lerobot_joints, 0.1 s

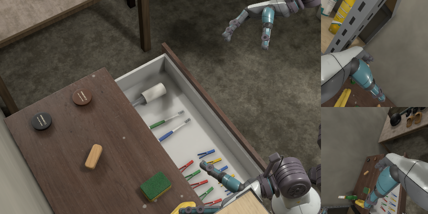R joints 115 38 -47 135 -122 88 -32, 618 43 544, 29 89 -34, 85 -41 -33, 119, tips 21 -14 152, 30 130 154, 6 130 155. L joints 64 46 23 126 24 -90 103, 689 570 537, 95 -21 -24, -20 -98 6, 119, tips 21 13 152, 30 -130 154, 6 -130 154. Torso joints 317. Camera 678 1024 1724, 11 -50 -86, -98 -21 -1
{"right_j1.pos": 115.5, "right_j2.pos": 37.8, "right_j3.pos": -47.2, "right_j4.pos": 135.2, "right_j5.pos": -122.1, "right_j6.pos": 88.2, "right_j7.pos": -32.4, "right_grip.pos": 100, "right_thumb_x.pos": 21.2, "right_thumb_y.pos": -13.5, "right_thumb_z.pos": 151.9, "right_index_x.pos": 30.0, "right_index_y.pos": 129.5, "right_index_z.pos": 153.6, "right_middle_x.pos": 5.7, "right_middle_y.pos": 130.2, "right_middle_z.pos": 154.5, "left_j1.pos": 63.9, "left_j2.pos": 46.0, "left_j3.pos": 23.3, "left_j4.pos": 125.9, "left_j5.pos": 24.1, "left_j6.pos": -90.0, "left_j7.pos": 103.2, "left_grip.pos": 100, "left_thumb_x.pos": 21.4, "left_thumb_y.pos": 13.5, "left_thumb_z.pos": 151.9, "left_index_x.pos": 29.9, "left_index_y.pos": -129.6, "left_index_z.pos": 153.6, "left_middle_x.pos": 5.8, "left_middle_y.pos": -130.1, "left_middle_z.pos": 154.5, "t1.pos": 316.8}

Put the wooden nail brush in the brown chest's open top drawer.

{"right_j1.pos": 115.5, "right_j2.pos": 37.8, "right_j3.pos": -47.2, "right_j4.pos": 135.2, "right_j5.pos": -122.1, "right_j6.pos": 88.2, "right_j7.pos": -32.4, "right_grip.pos": 100, "right_thumb_x.pos": 21.2, "right_thumb_y.pos": -13.5, "right_thumb_z.pos": 151.9, "right_index_x.pos": 30.0, "right_index_y.pos": 129.5, "right_index_z.pos": 153.6, "right_middle_x.pos": 5.7, "right_middle_y.pos": 130.2, "right_middle_z.pos": 154.5, "left_j1.pos": 65.0, "left_j2.pos": 46.0, "left_j3.pos": 20.6, "left_j4.pos": 125.1, "left_j5.pos": 23.9, "left_j6.pos": -89.5, "left_j7.pos": 104.3, "left_grip.pos": 100, "left_thumb_x.pos": 21.4, "left_thumb_y.pos": 13.5, "left_thumb_z.pos": 151.9, "left_index_x.pos": 29.9, "left_index_y.pos": -129.5, "left_index_z.pos": 153.6, "left_middle_x.pos": 5.8, "left_middle_y.pos": -130.1, "left_middle_z.pos": 154.5, "t1.pos": 316.8}
